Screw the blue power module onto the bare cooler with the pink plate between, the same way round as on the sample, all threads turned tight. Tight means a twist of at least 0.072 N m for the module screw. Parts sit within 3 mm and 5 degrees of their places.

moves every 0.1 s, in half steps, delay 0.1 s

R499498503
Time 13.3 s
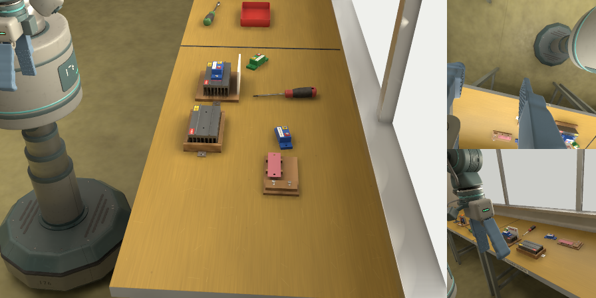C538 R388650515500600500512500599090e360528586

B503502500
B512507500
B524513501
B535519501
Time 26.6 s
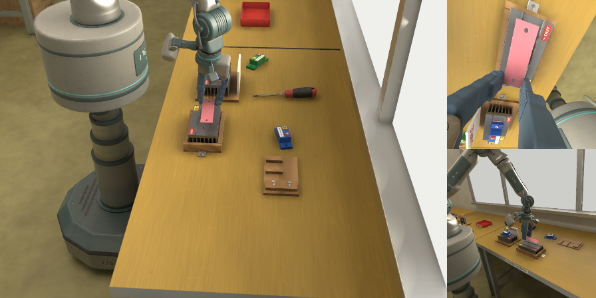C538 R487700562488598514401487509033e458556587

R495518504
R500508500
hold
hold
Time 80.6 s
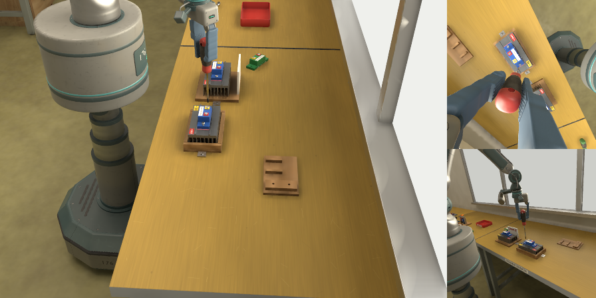C538 R489664562504600501435502576030e436533608

R491494495500404500500
R493494494500408500500
R494494496499418498500
R494494496499432498500
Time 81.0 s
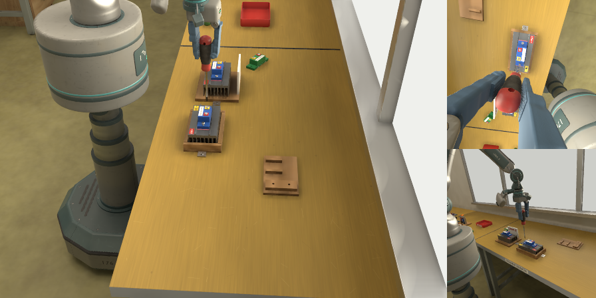C538 R487664560502600504401502515030e436534606

R495494498500446500500
R496496500500458500500
R496496500500470500500
R496496500499478498500
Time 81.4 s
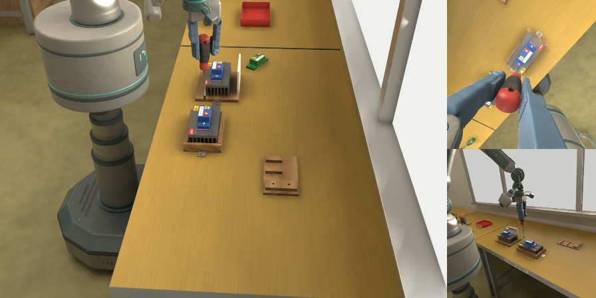C538 R487663560501600505404502472030e436534606

hold
R497496504498496501500
R499496503
R499498503500500500500
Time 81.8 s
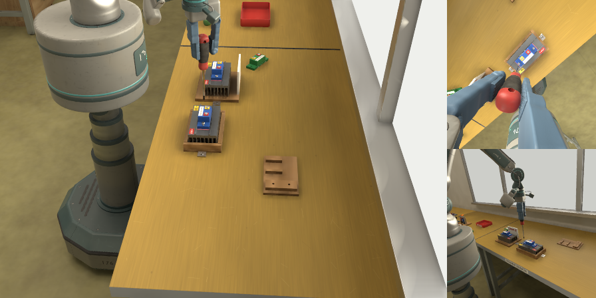C538 R486663559501600504408502462030e436534606

hold
hold
hold
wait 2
R504508494
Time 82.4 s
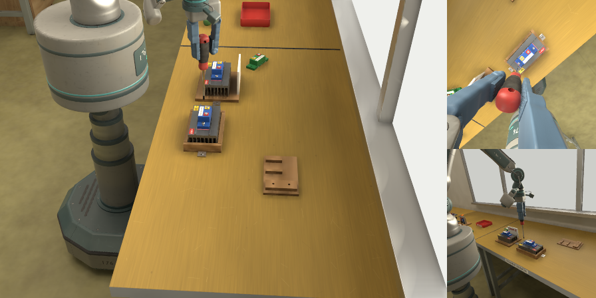C538 R486663559500600504408502462030e436534606

R507518488
R507518490
R500512500
R496508506
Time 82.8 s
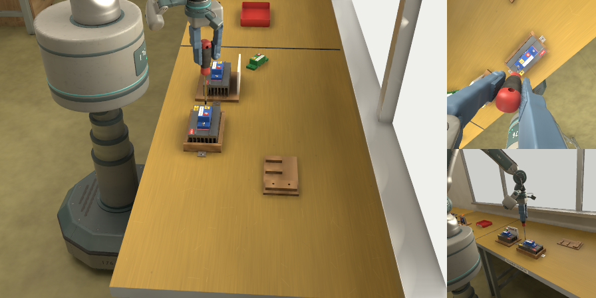C538 R488667557500600505407502462030e438536603

R496506506
R498506505
R497504504
hold
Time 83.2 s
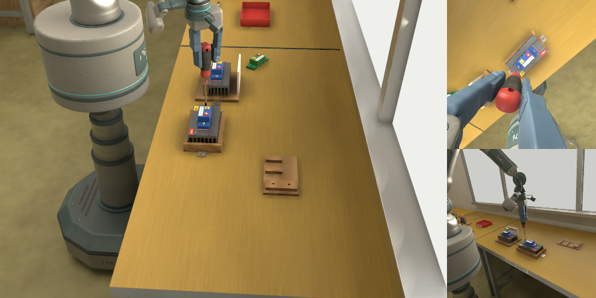C538 R488669558501600504407502462030e439536603

R497504504
hold
hold
R495502504500524500500
R494502507500552500500
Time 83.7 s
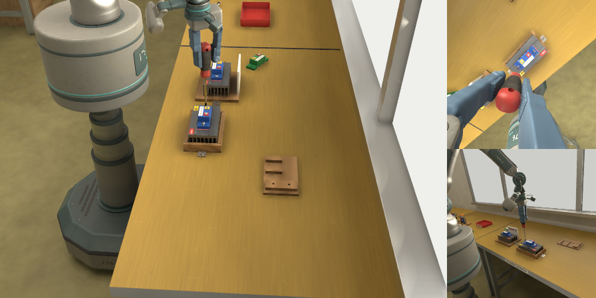C538 R488669558501600504407502462030e439536603

R493502510500582500500
R493502512500604500500
R494502516500614500500
R498502519500616500500
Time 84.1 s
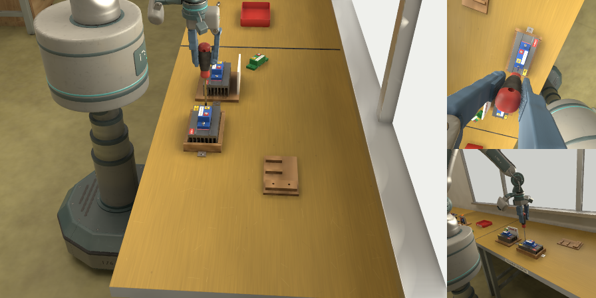C538 R487669560503600503402503517031e438535604

R500502518501616502500
R504502518502616499500
R505504515502616499500
R509504514502616499500
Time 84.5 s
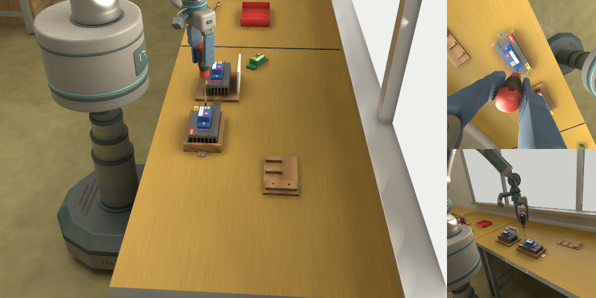C538 R487669563504600499450503586031e437534607

R511504510502616499500
R515504508500616500500
R515504504499616498500
R513504500499616498500
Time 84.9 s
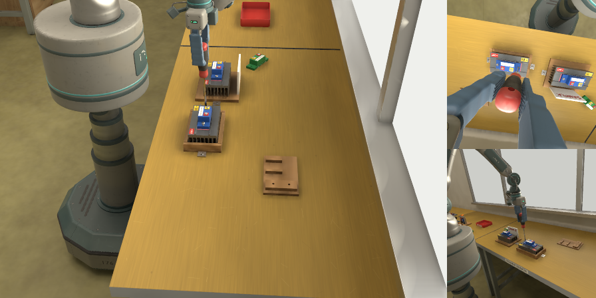C538 R490669564502600497533503594031e439534608

R512502497499616498500
R510502493499616498500
R507502492497616499500
R506502489497616499500
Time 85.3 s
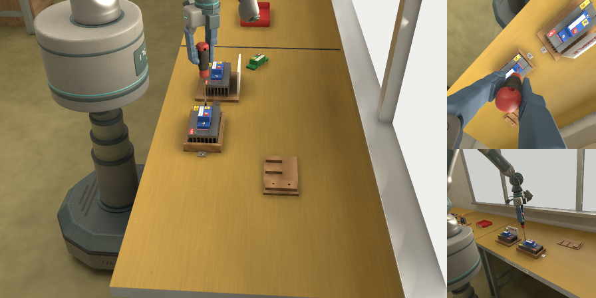C538 R493669564499600497594502535031e442536607

R503504488497616499500
R500504487496616502500
R496504486496616502500
R491504486496612502500
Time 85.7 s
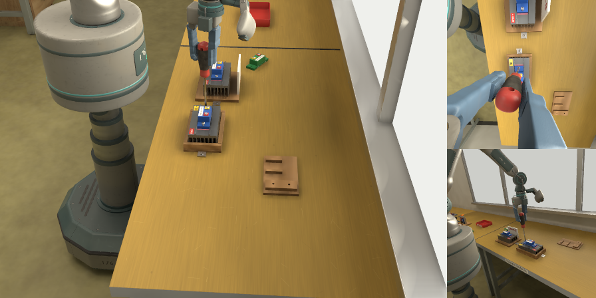C538 R494669561497600499587502451031e444538605

R489504492498592501500
R491504495498566501500
R495504498498536501500
hold
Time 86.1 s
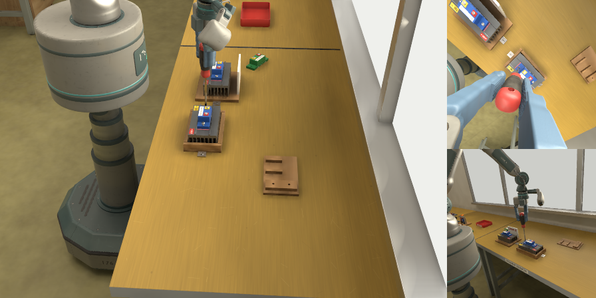C538 R493669558497600501537502407031e443538603

R496504502498502501500
hold
R496504502498500501500
hold
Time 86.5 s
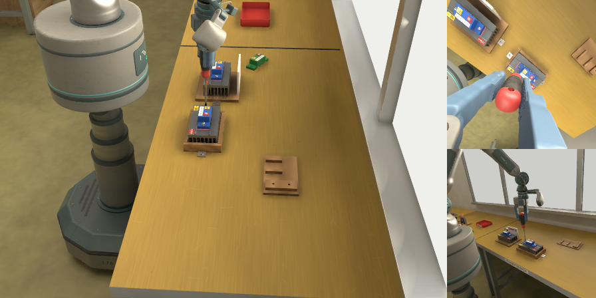C538 R493669558497600501531502405031e443538603

R496502502
R496494502
R496484502498496501500
R498482505498476501500
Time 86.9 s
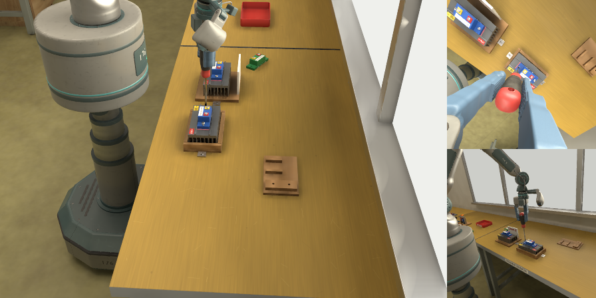C538 R493669558496600501531502405031e443538603

R502488508500450500500
R504494514500420500500
R503494516500396500500
R500492518500388500500
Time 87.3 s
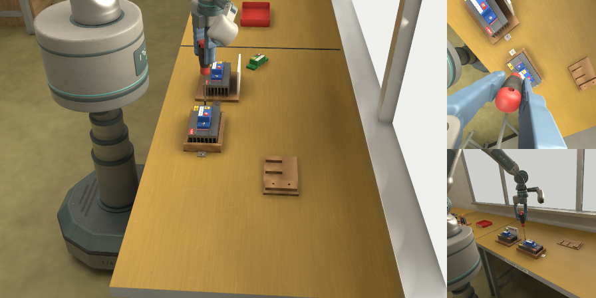C538 R494667559496600499563502422031e443537605

R495492518502386499500
R492494517502386499500
R491494518502386499500
R490494516502386499500
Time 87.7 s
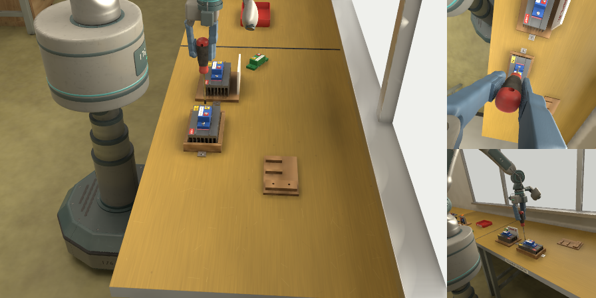C538 R493666563498600496600502497031e441535608

R486494513502386499500
R485494509502386499500
R483494506500384500500
R483494501500384500500
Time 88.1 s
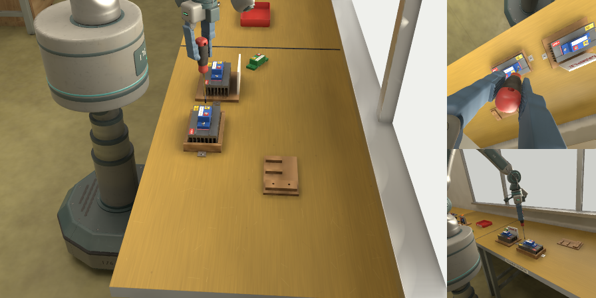C538 R491665565502600496567501574031e437533610

R482496500501384502500
R483496497501384502500
R487496495500386500500
R489496492500386500500
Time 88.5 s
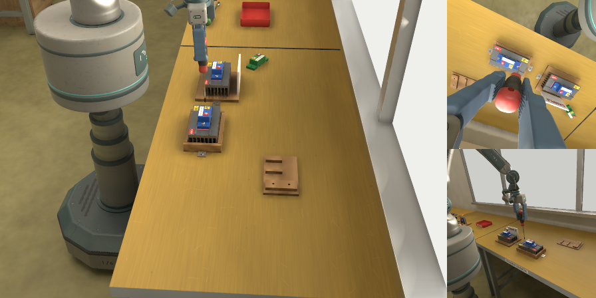C538 R488665564504600499487502599031e435532610

R490496489500384500500
R494496487500384500500
R497496488500384500500
R501496488500384500500
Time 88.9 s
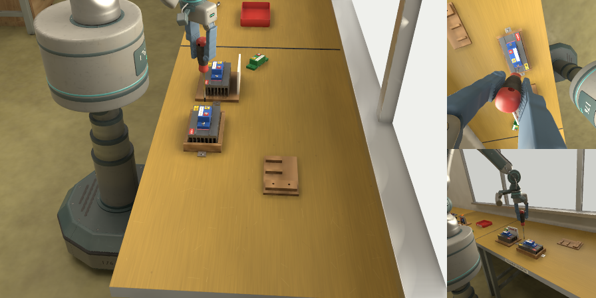C538 R486665562504600502416502554031e435533607

R502496490500388500500
R504496494499410498500
R503498496499436498500
R502498499497464499500
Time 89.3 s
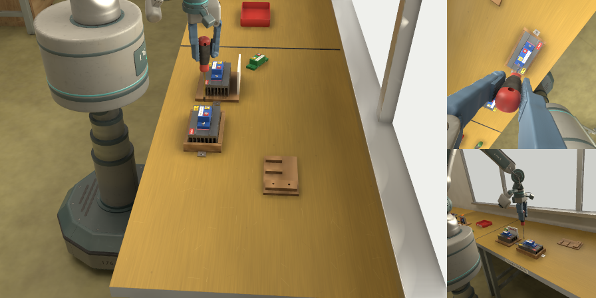C538 R487664559501600505403502478031e436534605

hold
R499496503500498500500
R496496502
hold
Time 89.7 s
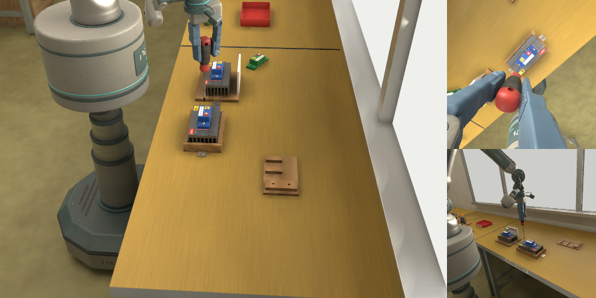C538 R487665559501600504407502462031e437535605

hold
R499496503
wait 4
R502504495
R508512489
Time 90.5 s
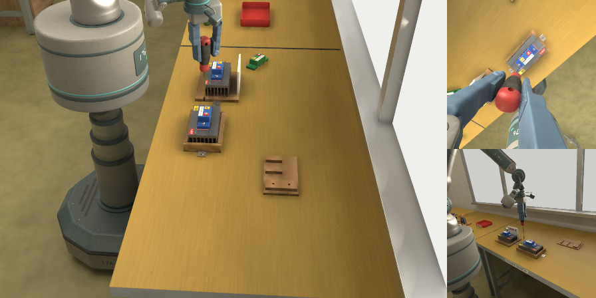C538 R487665559500600504407502462030e437535605

R506512493
R500510500
R495506504
R495506504
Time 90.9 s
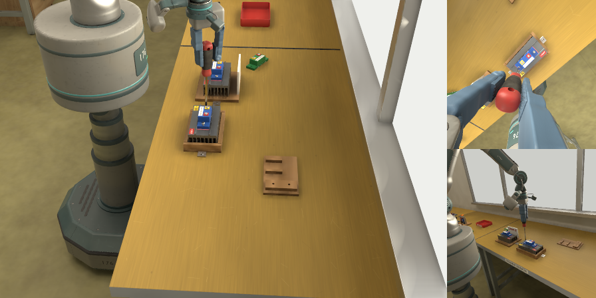C538 R489667557500600504407502462030e439537603

R497506504
R499506503500502500500
R495502504500524500500
R493502508500550500500
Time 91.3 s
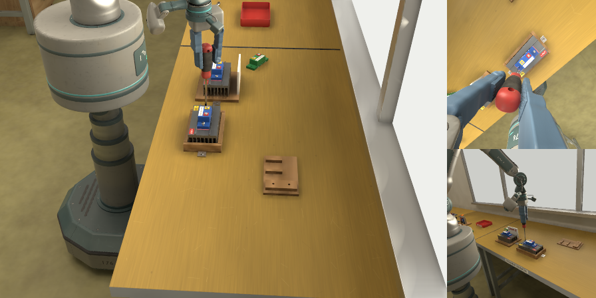C538 R488669557500600504407502463031e440537602

R492502511500580500500
R492502515500604500500
R492502517500614500500
R495502518500616500500
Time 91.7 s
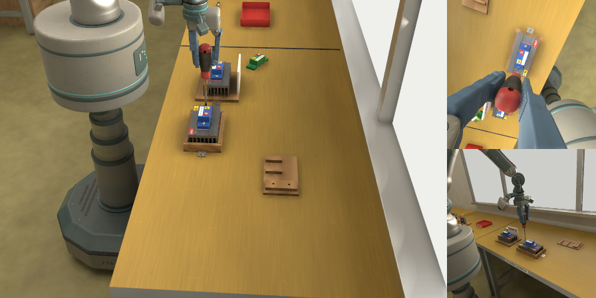C538 R487669559503600503402502517031e438536603

R500502518500616500500
R502502519500616500500
R506502517502616499500
R507502514502616499500
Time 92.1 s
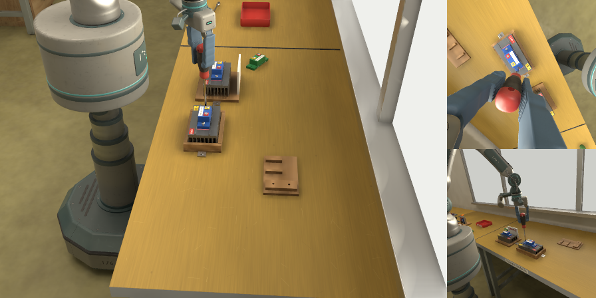C538 R487669562504600499450503586031e437534607

R510502511501616497500
R513502509501616497500
R514502507501616497500
R514502502499616498500
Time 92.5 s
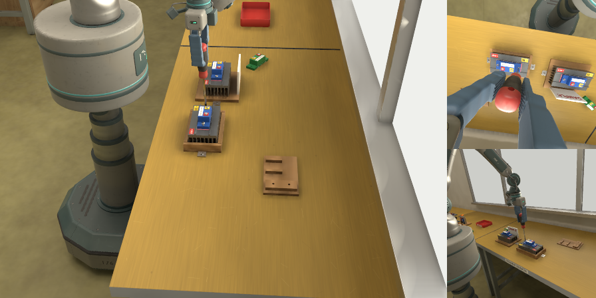C538 R489669564502600497533503594031e439534608

R514502498499618498500
R513502494498618496500
R509502491496616497500
R508502489497616499500
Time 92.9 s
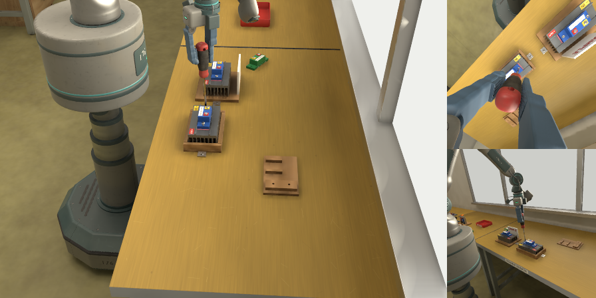C538 R493669564499600497594502535031e442536607

R505502487497616499500
R500502487496616500500
R496502486496616500500
R493502486496612502500
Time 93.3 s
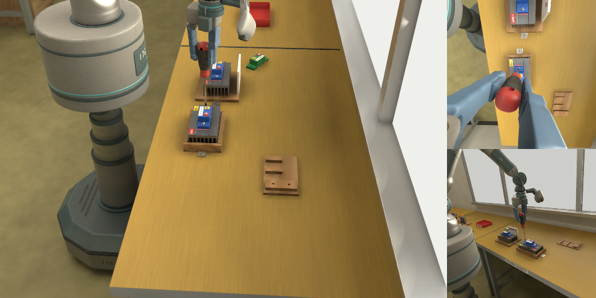C538 R494669561497600499587502451031e444538605

R492502488498592501500
R493500494498568501500
R493494499496536502500
R496486502496508502500
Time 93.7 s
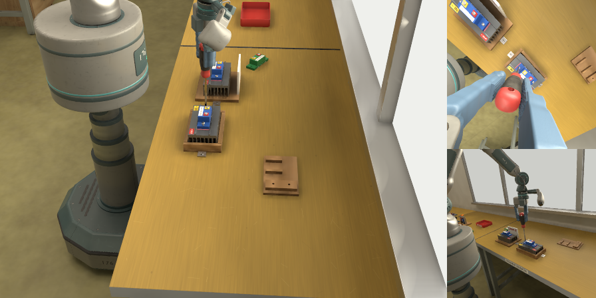C538 R493669558497600502537503407031e444538603

R498484505498478501500
R502490508500450500500
R501494513501420502500
R501494517500398500500
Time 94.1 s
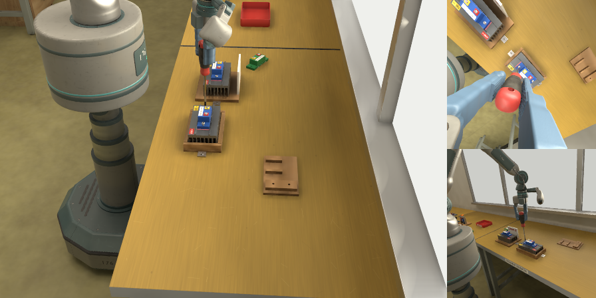C538 R493667559496600500549502413031e443537604

R498494519502388499500
R493492519502386499500
R491492518502386499500
R490494516502386499500
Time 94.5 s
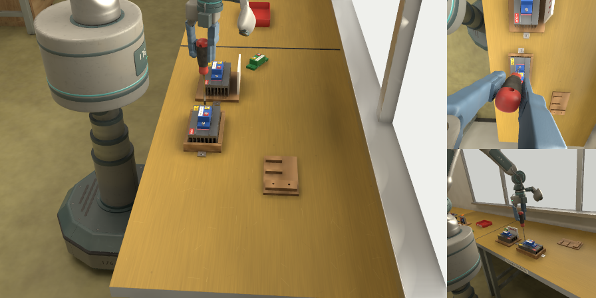C538 R493667562497600497597502476031e441536607

R488494512502386499500
R485494509502386499500
R482494508502386499500
R482494504500384500500
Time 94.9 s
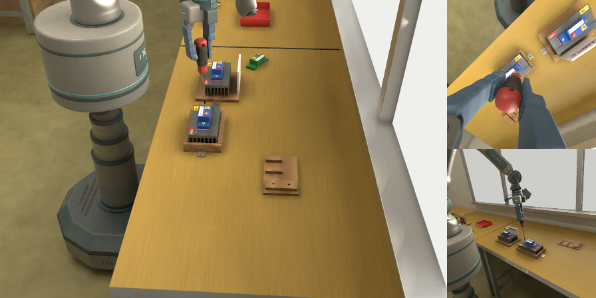C538 R491666565501600496582502558031e438534610

R485494501500384500500
R486496498500384500500
R487496495500386500500
R488496493501386502500
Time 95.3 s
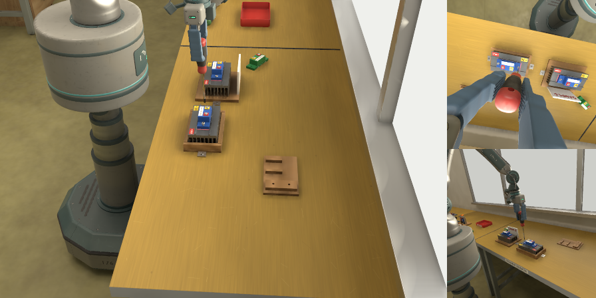C538 R488665564504600498508502600031e435532610

R491496491501384502500
R495496489500384500500
R497496488500384500500
R499496489500384500500
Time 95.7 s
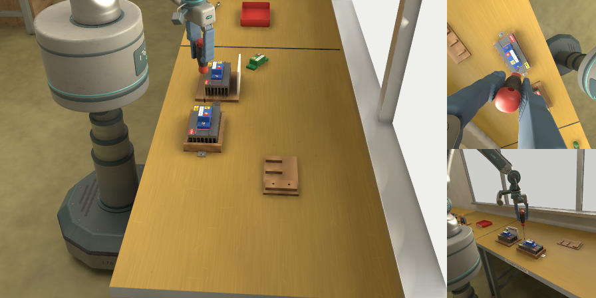C538 R486665562504600502429502571031e435533608

R504496489500384500500
R505496491499390498500
R506498493499410498500
R504498498499434498500
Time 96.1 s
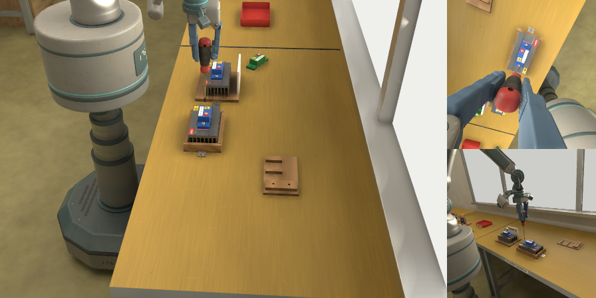C538 R487665559502600504400502493031e437535605

R502496499500464500500
hold
hold
R497498504499500498500
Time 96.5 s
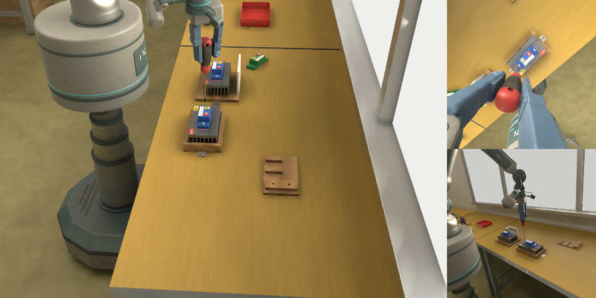C538 R488665558500600505407502462031e438535604

hold
hold
hold
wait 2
R501502497
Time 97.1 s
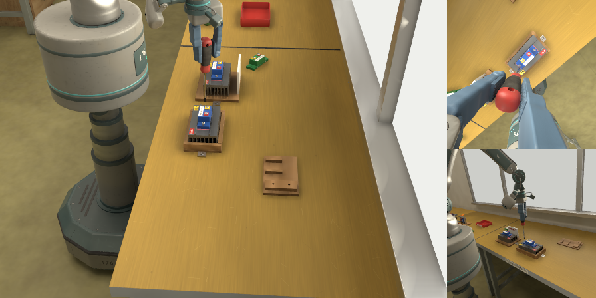C538 R488665559501600504407502462031e437535604

R505508491
R503510492
R498508501500498500500
R495506504
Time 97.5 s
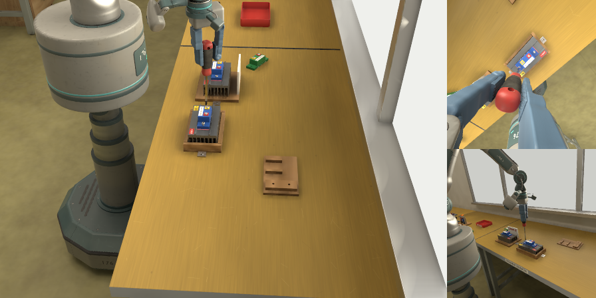C538 R489667557501600505407502462031e439536603

R498506505
R497506504
R497506504500504500500
R495502504500524500500
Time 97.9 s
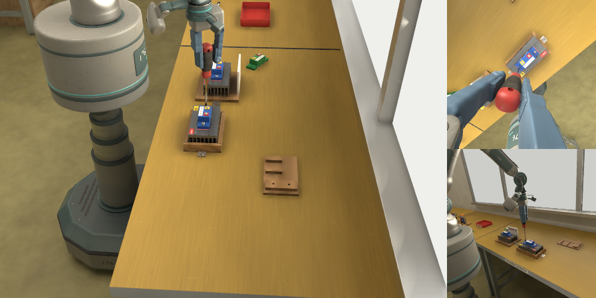C538 R488669557501600504408502462031e440537602

R492502506500550500500
R492502511500582500500
R491502513500604500500
R492502517500614500500
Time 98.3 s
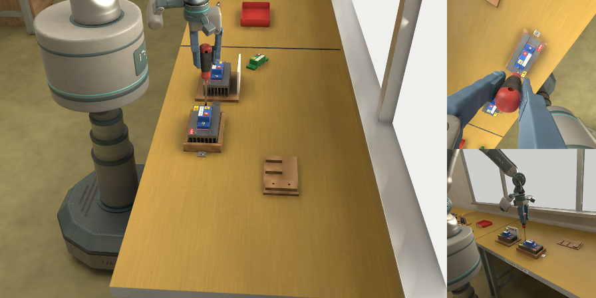C538 R487669558502600504400503497031e439536603

R494502516500616500500
R499502516501616502500
R501502517503616501500
R504502518500616500500
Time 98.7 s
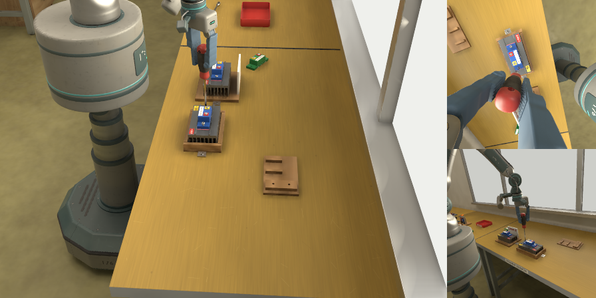C538 R487669561504600501432502573031e437535605

R506502517500616500500
R510502513502618499500
R512502507501618497500
R513502505501616497500
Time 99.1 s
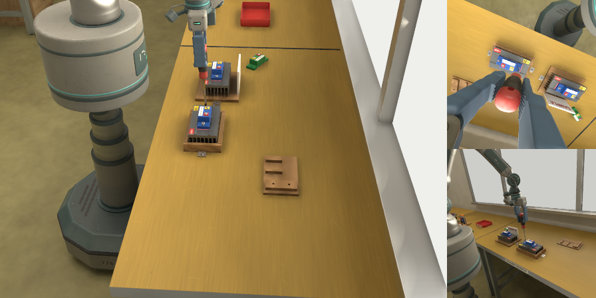C538 R489669564503600497513503599031e438534608

R514502502499616498500
R513502499498616496500
R511502495498616496500
R509502491497616499500
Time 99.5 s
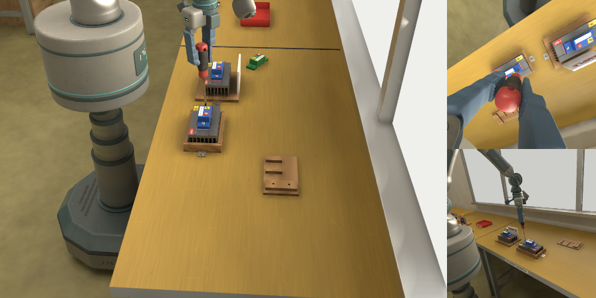C538 R492669564499600496584502555031e441535608

R508502489497616499500
R505502487496616500500
R500502487496616500500
R498502486496616502500
